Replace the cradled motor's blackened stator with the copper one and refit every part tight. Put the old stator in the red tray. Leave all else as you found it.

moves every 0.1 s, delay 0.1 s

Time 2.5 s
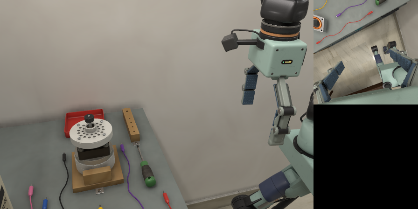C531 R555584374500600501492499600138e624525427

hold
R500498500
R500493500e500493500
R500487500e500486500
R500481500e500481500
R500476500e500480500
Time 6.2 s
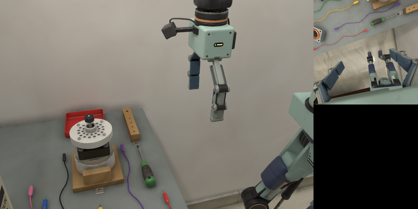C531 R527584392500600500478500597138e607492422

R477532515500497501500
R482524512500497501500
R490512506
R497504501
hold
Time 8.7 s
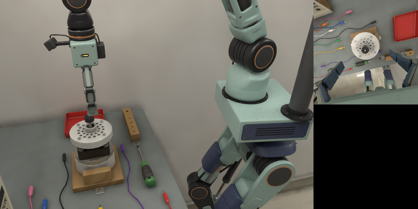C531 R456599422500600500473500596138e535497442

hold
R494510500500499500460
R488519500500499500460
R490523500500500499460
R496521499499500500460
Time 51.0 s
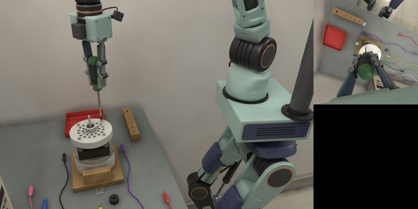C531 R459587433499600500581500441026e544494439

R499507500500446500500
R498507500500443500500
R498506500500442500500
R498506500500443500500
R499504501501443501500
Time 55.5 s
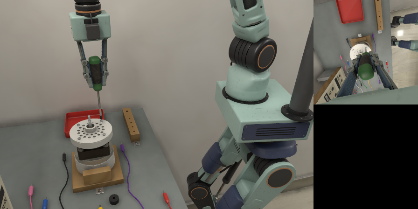C531 R459587434500600500594500535026e543493443

R502501499500556499500
R501501499500556499500
R501501499500553499500
R501504499500540499500e500502490
R500506500500523499500
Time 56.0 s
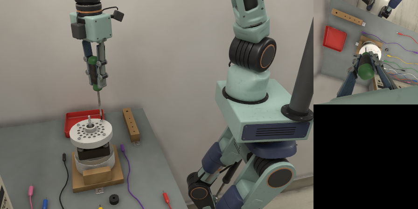C531 R459587433500600500573500432026e544494440

R500507500500490500500
R499507500500460500500
R499507500500447500500
R499507500500444500500
R499507500500443500500
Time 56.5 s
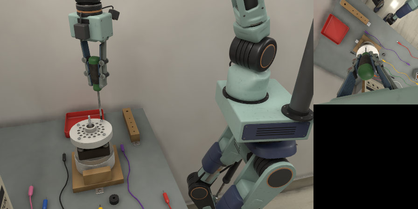C531 R459587433499600500595500470026e544494440

R498506500500442500500
R498506500500444500500
R498506500500444500500
R499506500500443501500
R499506499501443500500
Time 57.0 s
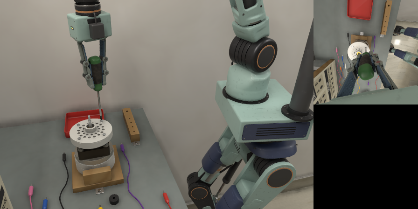C531 R459587433500600500574500567026e542493444

R499506499501443500500
R499506499500443500500
R500506500500443500500
R501506500500443500500
R501506499500443500500
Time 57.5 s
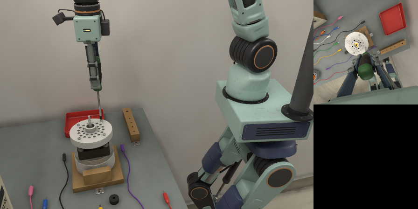C531 R458587433500600500491500600026e542493448

R501506500501444500500
R501506500501443500500
R501506500501443500500
R501506501501443500500
R501506501501446500500
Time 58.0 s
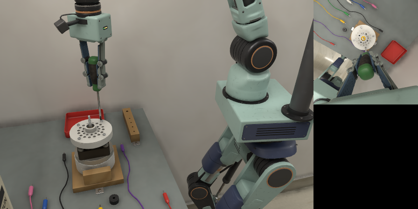C531 R459587432499600499406499534026e542493451

R501506502501466499500
R500506502501486499500
hold
hold
R501500501502490499500
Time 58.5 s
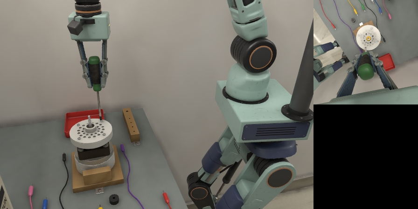C531 R459587432499600498400499494026e541493453

R501495501502482500500
R500491500501486500500
R500491501500498500500
R499494501500520500500
R499495500500540500500
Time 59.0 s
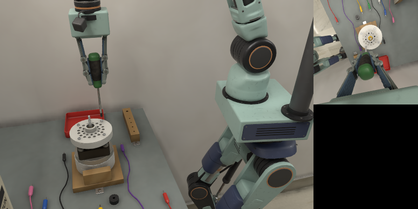C531 R459585432500600500402500482026e542493453

R499496500500550500500
R499498500500551500500e502500492
R499499500500552500500
R499499500500552499500
R499499501500551499500
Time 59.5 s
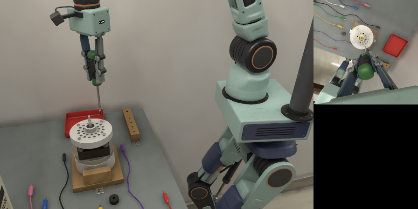C531 R459583432500600500426500568026e543492450

R499499501500551500500
R500499501500552500500
R501499501500551500500
R500499502500551499500
R500499501500552499500
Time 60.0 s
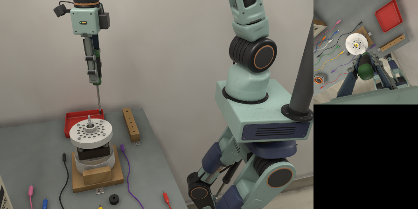C531 R458583433500600500513500599026e543493448

R501499501500553500500
R501499501500551500500
R501498500500551500500
R501499500500552499500
R501499500500552499500
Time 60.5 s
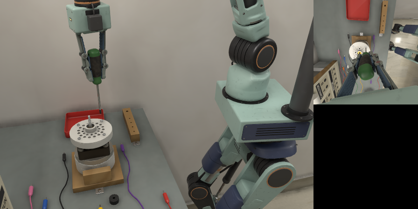C531 R459582433500600500589500545026e544493446

R501499500500547500500
R501499500500530500500
hold
hold
R500500500500500500500
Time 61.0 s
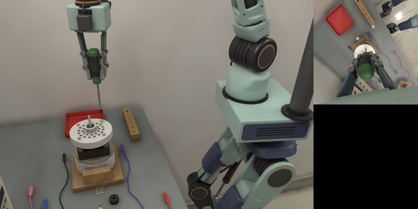C531 R459582433500600500600500491026e545493444

hold
R500502500500498500500
R499509500500485500500
R499516499500474500500
R499517499500480500500
R500512500500489501500
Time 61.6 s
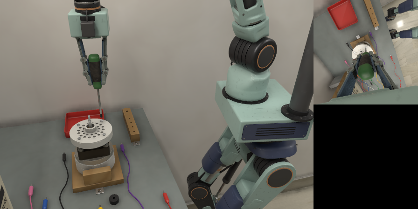C531 R459587433500600500599500515026e543493444

R500506500500477501500
R499504500500458500500
R499504500501448500500
R499503500501447501500
R500503500500446501500
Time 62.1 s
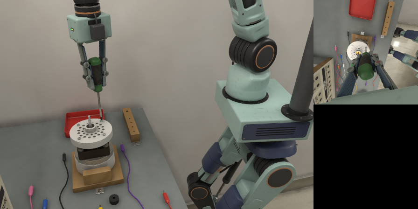C531 R459588433500600500577500564026e542493446

R499504500500445500500
R499504500501445500500e498501501
R500503500501445501500
R500503500501446501500
R500504501501446501500
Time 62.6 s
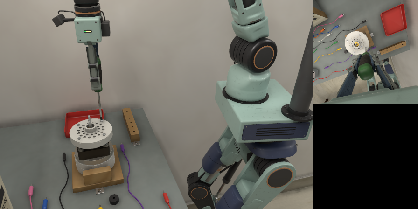C531 R459588432500600499477500597026e542493448

R500503501501445500500
R500503501501446500500
R501503501501446501500
R501503501501446501500
R501503501501447501500
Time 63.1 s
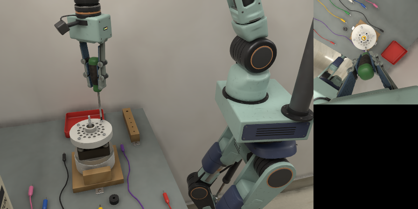C531 R459588432500600499405500533026e541493451

R500504501501446500500
R500503502501447500500
R500503502501447501500
R501503502501445501500
R500503502501449501500
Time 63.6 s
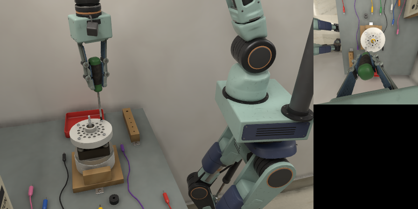C531 R459588432500600499421500438026e541493454

R500503502501468500500
hold
R500503501501498500500
hold
hold
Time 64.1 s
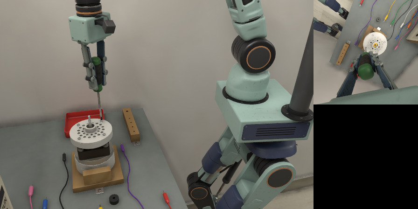C531 R460588432500600499451499413026e541493456

R500498501501491500500
R500492501501483500500
R500489501500487500500
R500491500500499500500
R501496497500521500500
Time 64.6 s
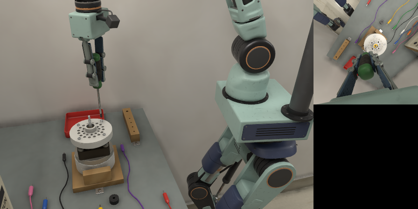C531 R459585433500600500466500406026e541493456

R501498493500542500500
R501499492500551500500
R501499493500552499500
R502499493500553499500
R502499493500552499500
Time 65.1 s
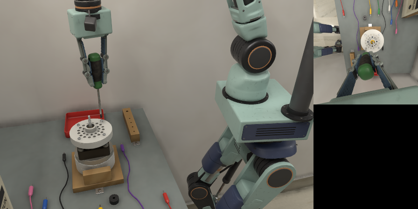C531 R460584429500600500409500459026e542492454

R501499492500553500500
R501499493500554500500
R501499493500553499500
R502499493500553499500
R501499493500553499500
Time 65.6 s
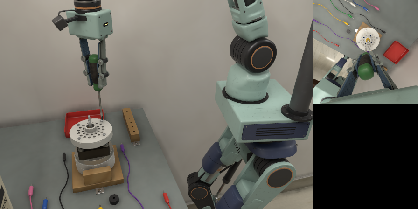C531 R461584425500600500416500554026e543492450

R502499494500552500500
R502499494500553500500
R502499494500553499500e503500490
R502499494500554499500
R502499493500553499500
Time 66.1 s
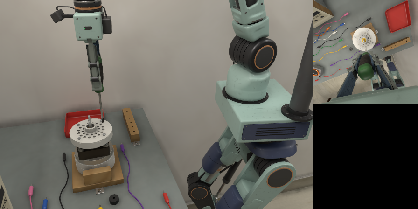C531 R462583422500600500499500600026e544492447

R503499494500553500500
R502499494500552500500
R503499494500552499500
R503499493500553499500
R503499493500553499500
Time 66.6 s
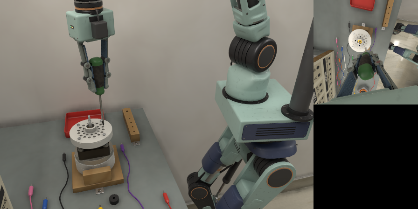C531 R463583418500600500583500556026e545492443

R503499494500549499500
R501500496500530500500
R500500499500512500500
hold
hold
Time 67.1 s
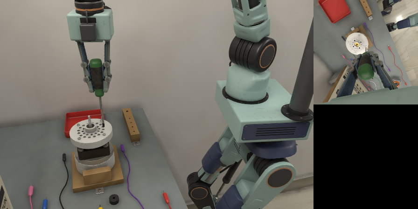C531 R464583416500600500600500502026e546493441

R500508499500496500500
R499516499500493500500
R499517500500495500500
R499512500500494500500
R500506500500477501500
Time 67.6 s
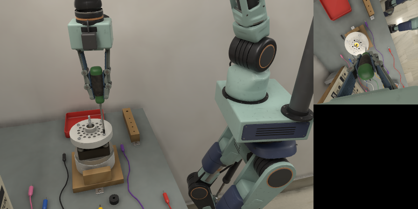C531 R464588416501600500600500509026e545493440

R499502500500457501500
R499502500500447501500
R499502500500446501500
R499502499500445501500
R499502499501445501500
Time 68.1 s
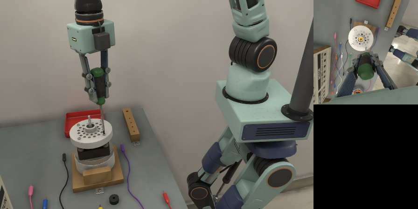C531 R463589416500600499561501579026e543493442

R499502499501445501500
R500502500500445501500
R500502500500445500500
R500502500500445500500
R501502500501445501500
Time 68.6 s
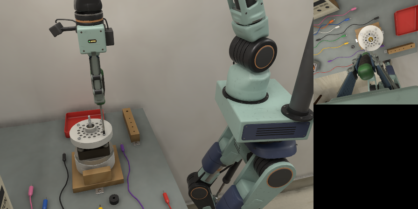C531 R463589415500600500465500594026e542493445

R501502500500445501500
R501502501500445501500
R500502501501444500500
R501502501501445501500
R501502501501445501500
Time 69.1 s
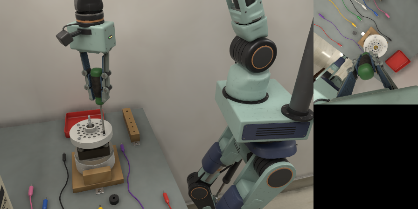C531 R464589415500600499402500519026e541493448

R501502502501446501500
R500502502501445500500
R500502502501446500500
R500502502501445501500
R501502502501445501500
